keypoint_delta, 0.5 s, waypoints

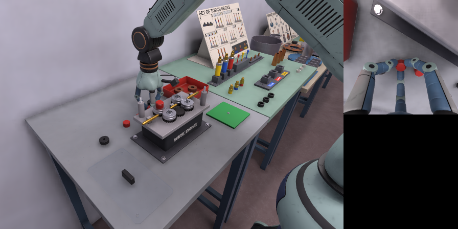R -67 442 652, 0 100 0, -70 0 -72, 18, tips 0 -17 146, 15 8 145, -16 9 145. Base. Camera 467, 2 59 81, 100 -3 0

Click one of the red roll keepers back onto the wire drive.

R511432492497501471503501529t500512494i484491492m515491492 B500500500
